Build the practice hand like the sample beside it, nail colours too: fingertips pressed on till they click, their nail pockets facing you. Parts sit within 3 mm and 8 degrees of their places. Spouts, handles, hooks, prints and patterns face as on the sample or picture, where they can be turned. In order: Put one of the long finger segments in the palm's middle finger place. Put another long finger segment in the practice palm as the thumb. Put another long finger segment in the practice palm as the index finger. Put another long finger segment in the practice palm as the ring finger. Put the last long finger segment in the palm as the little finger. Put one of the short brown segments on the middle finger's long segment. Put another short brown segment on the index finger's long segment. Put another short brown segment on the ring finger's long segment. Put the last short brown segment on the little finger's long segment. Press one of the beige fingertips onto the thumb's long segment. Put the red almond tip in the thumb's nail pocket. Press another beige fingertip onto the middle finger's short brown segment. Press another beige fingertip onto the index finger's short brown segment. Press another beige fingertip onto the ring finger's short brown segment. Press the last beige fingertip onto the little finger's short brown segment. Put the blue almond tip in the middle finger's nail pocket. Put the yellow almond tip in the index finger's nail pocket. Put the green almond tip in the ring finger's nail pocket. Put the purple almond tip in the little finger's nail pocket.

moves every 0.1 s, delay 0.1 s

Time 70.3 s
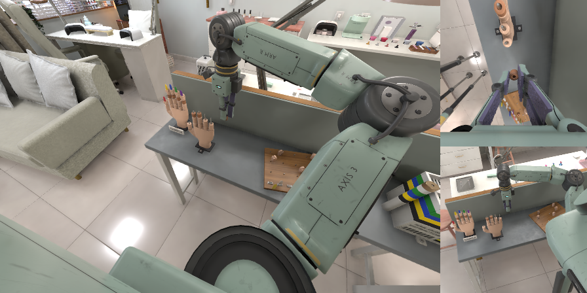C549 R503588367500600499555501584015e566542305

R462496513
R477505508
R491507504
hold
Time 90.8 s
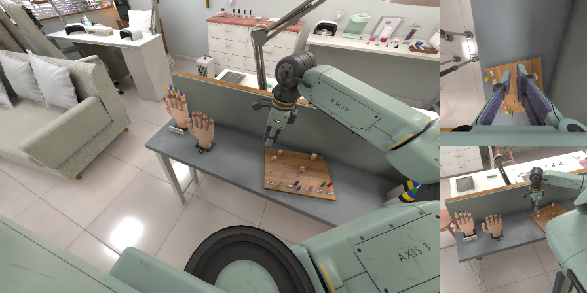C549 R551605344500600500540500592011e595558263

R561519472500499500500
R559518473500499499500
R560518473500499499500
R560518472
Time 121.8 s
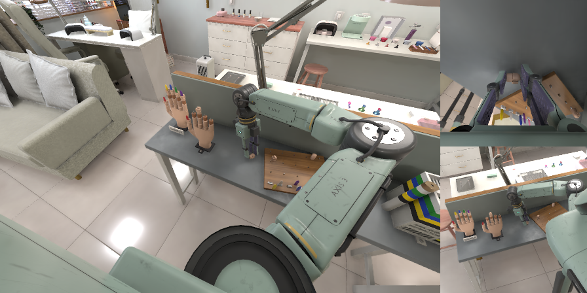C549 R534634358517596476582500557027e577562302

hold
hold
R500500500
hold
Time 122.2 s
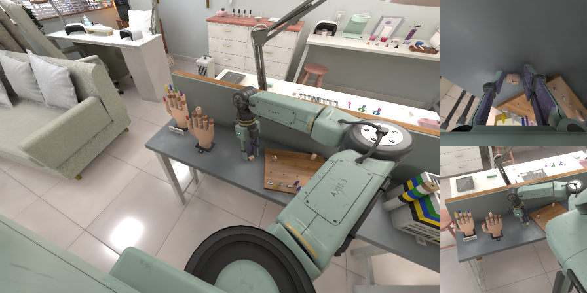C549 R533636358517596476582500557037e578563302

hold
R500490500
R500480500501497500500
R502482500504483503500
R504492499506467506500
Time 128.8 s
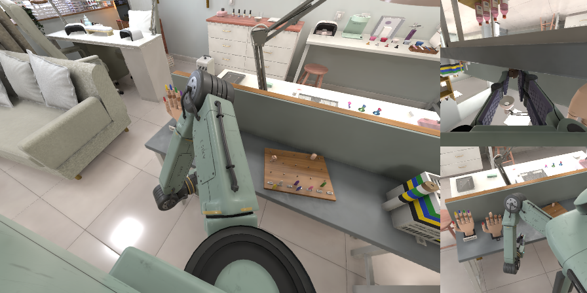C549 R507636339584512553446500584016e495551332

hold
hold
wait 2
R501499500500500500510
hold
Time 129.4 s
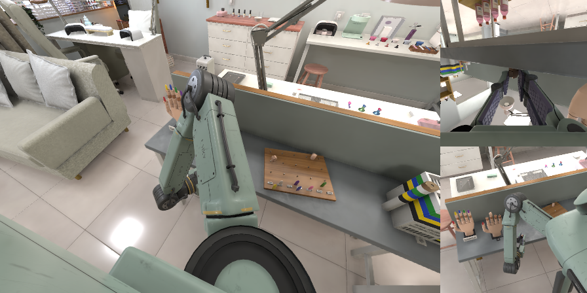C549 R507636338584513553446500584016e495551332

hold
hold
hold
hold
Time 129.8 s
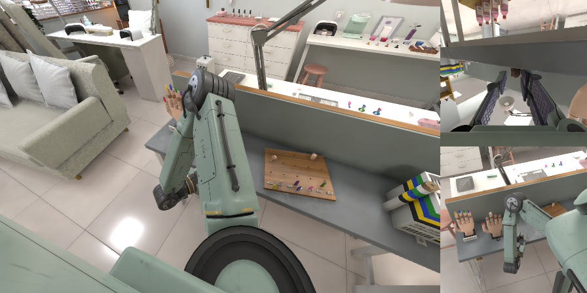C549 R507635338584513553446500584027e495550332

R500498500498500504500
R500496500494500508500
R501495500490500515500
R501496501487500520500
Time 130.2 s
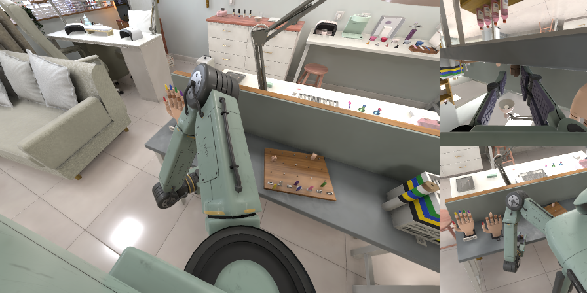C549 R507634338582522552446501584027e501542330

R501496500486500523500e563464481
R501497500485500524500e581480480
R503498502484500525500e589490474
R504498503484500525500e585494466
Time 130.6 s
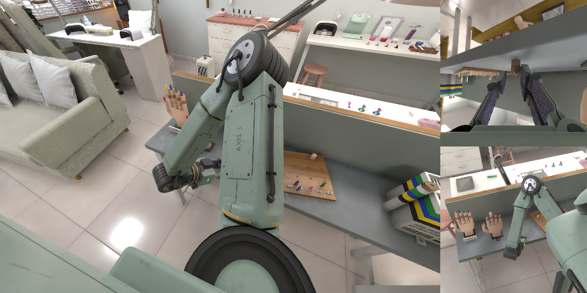C549 R508633338572553545446500584027e522533324

R503499502483501526500e579496458
R503499502481501531500
R503499502479500534500e577513445
R503498502479500535500e577541450
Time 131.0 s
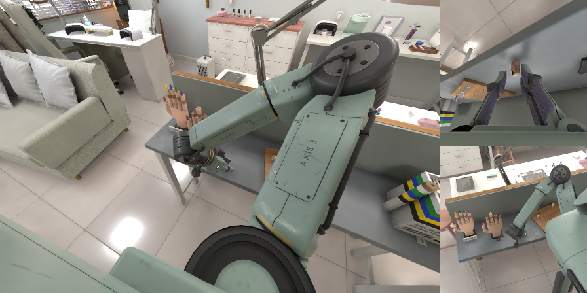C549 R509632339545585527447501585027e556530307

R503499503480500533500e565557460
R503500502485500525500
R501501501493500512500
hold
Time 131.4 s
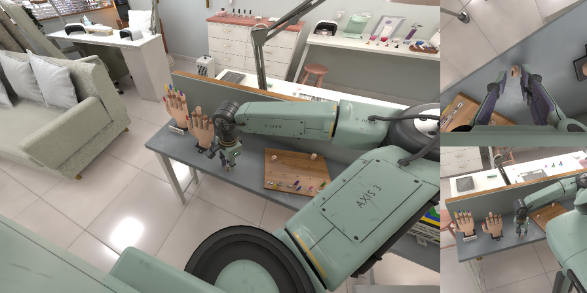C549 R510631340503600502446500584027e581547290

hold
hold
hold
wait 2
R501501499
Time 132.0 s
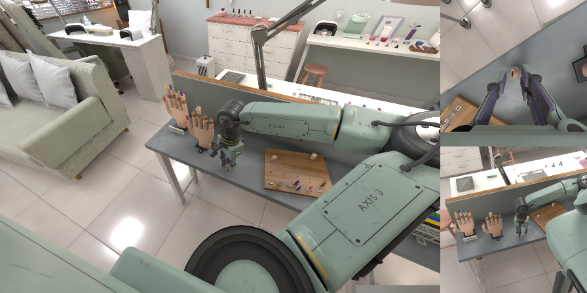C549 R510632340500600500446500584027e582549290

hold
hold
R500500501500501500500
R499504502500505500500
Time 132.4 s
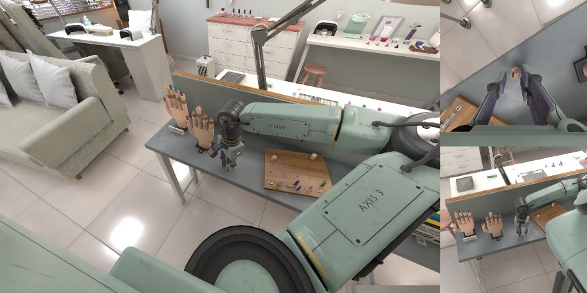C549 R510632340500600500446500584027e582549290

R498508503500509501500
R498508502500507501500
R499506501500503500481
R500504500
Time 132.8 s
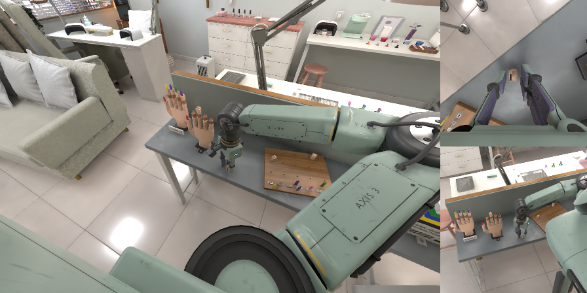C549 R509634341500600500454500589027e582550291

hold
hold
hold
hold
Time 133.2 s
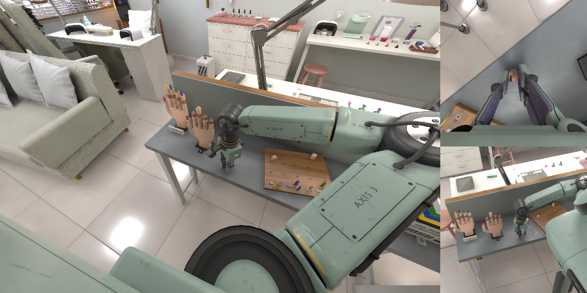C549 R509635341500600500454500589017e581550291

hold
R499485501e501500498
R497468504500501500500e502504499
R490454512500505500500e495495506
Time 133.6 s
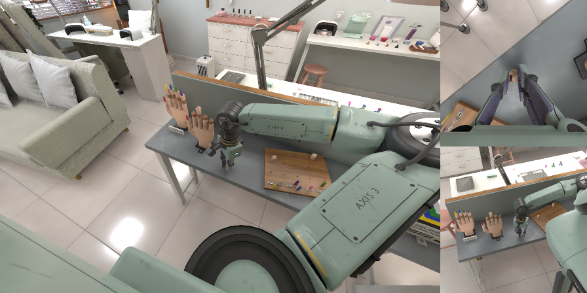C549 R509631341500600500454500589016e582550291

R481447520499510500500e486493518
R475444527499516500500e479493527
R473445530500521500500e475498532
R472446531500525500500e471489530
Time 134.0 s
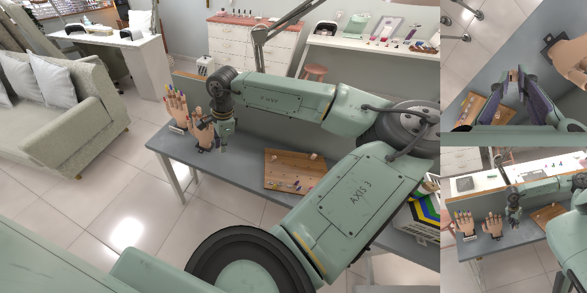C549 R502610350500600499470500595016e577549297

R472447531500526500500e465478526
R471445531500527500500e463480526
R471446531501526500500e461484526
R472447531501524500500e457480522
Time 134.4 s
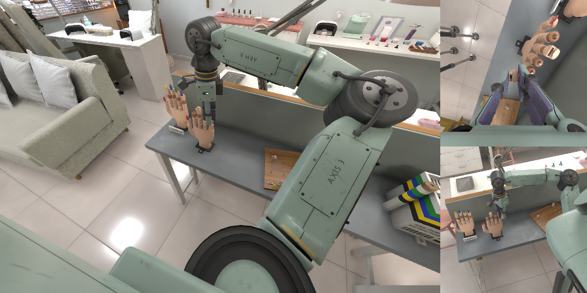C549 R490587362500600499507501600016e564542308

R473449531501521499500
R473452530501516499500
R475462527501510500500
R483490520
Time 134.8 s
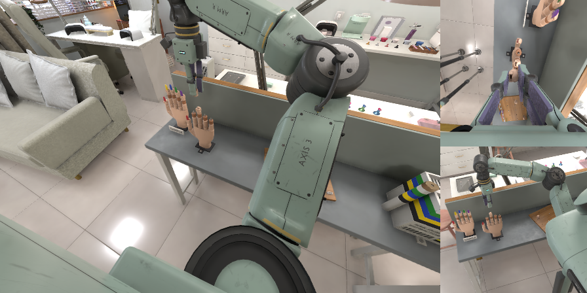C549 R479566375500600499533501594016e545533316

R491519512
R497544505
R500553501500500500500
R501546500
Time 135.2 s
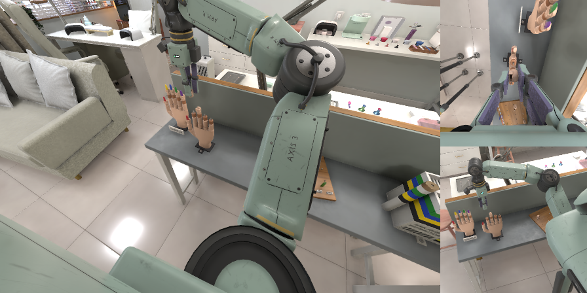C549 R475576379500600500535500594016e539535320

R500530500
R500515500
hold
hold
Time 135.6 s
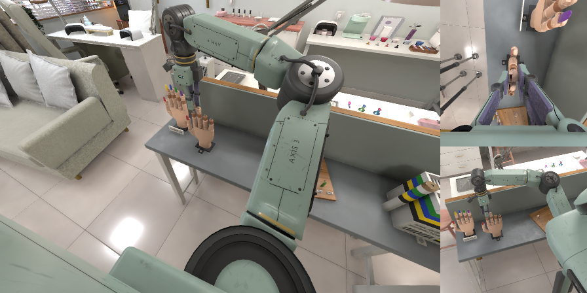C549 R475587379500600500535500594016e543541322

hold
hold
hold
R499499500
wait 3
R500503500500504500500
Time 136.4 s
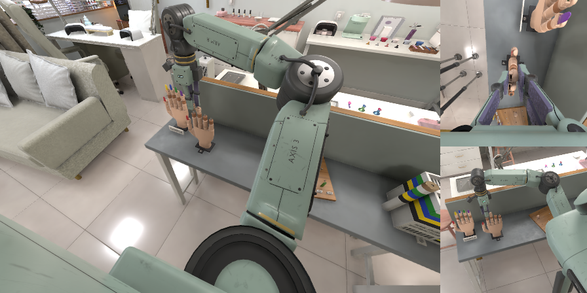C549 R475587379500600500535500594016e543541322

R500506500500507500500
R500508500500506500500
R500508500
R500508500
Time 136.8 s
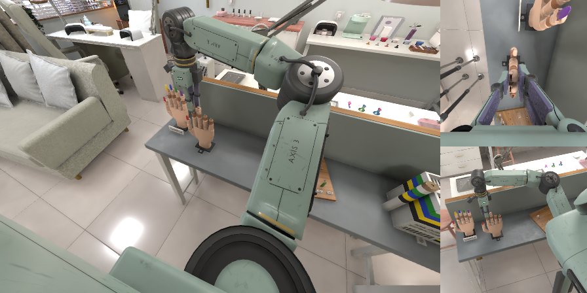C549 R475589379500600500542500591016e543542322

R501510500
R501513500
R500515501
R500517501
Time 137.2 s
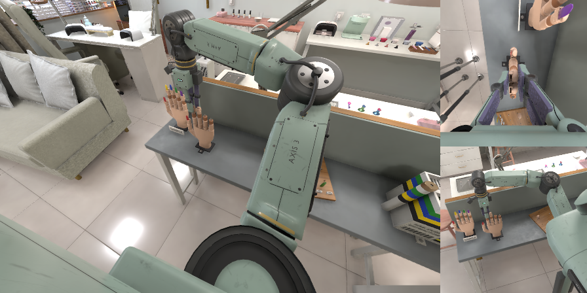C549 R475590379500600501541499591016e543542322

R500518501
hold
hold
hold
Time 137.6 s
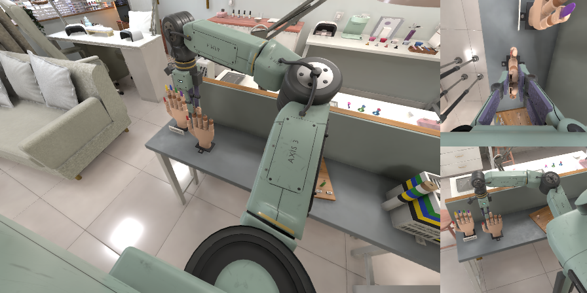C549 R475590379501600500541499591016e543543323

hold
R500507501
R500502501500501500510
R500501501500500500509
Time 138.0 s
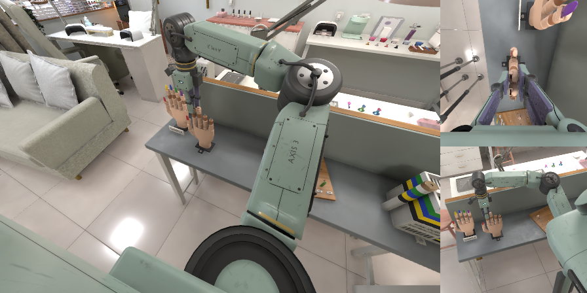C549 R475591379500600500542500591016e544542322

hold
hold
hold
hold
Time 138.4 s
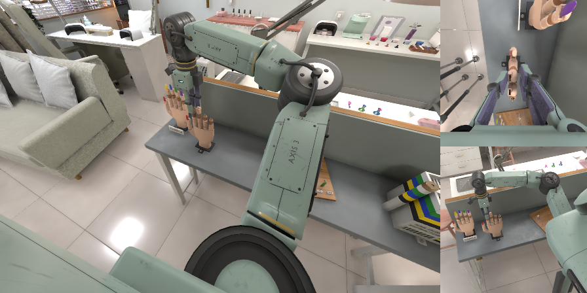C549 R475591379500600500542500591024e544543322

R499486500
R501471500
R505464498
R513471495500501500500
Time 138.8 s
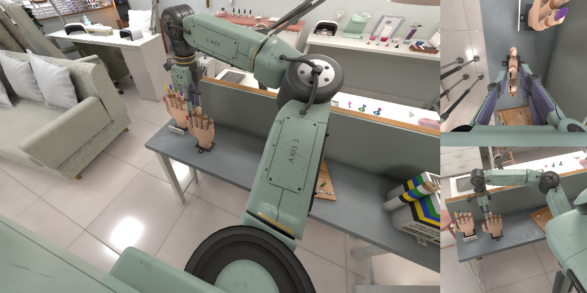C549 R475583379500600500541500591025e542539321

R530490491500504500500
R546510485500508500500
R555525482499513500500
R555529482499516500500
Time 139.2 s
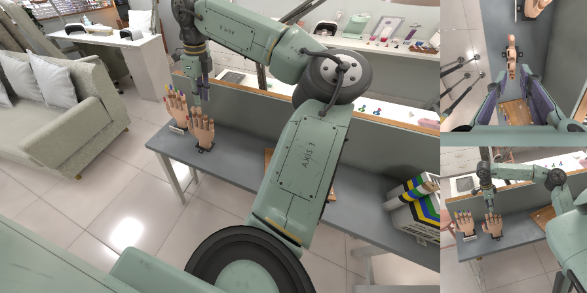C549 R487580375500600501547499588025e551537315

R555532481499519500500e548524472
R555531481500520500500e545526470
R555531482500521500500
R556531482500522500500
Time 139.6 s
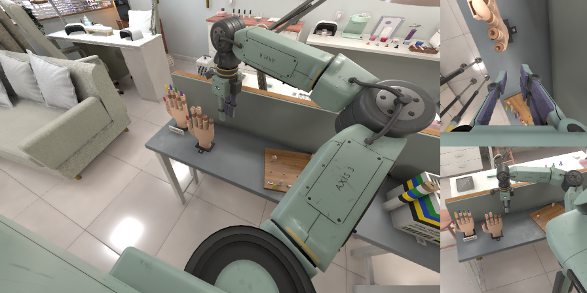C549 R512594367500600500570500571025e575547298

R554531482499522500500
R555531482499522500500
R555531481499520500500
R555531482500518499500
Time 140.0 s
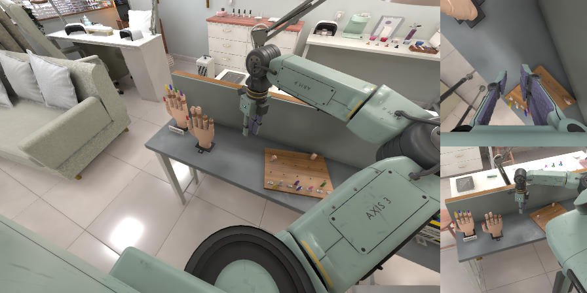C549 R535607359499600500589501545025e587552282

R551531483500515499500
R546530485500513500500
R531525489500507500500
R519520493
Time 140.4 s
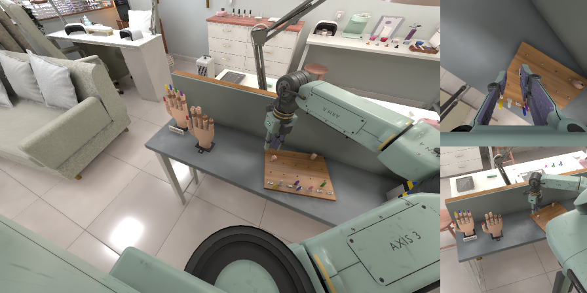C549 R553618353500600500596500528025e592557271

R508511497
hold
R500500501
hold
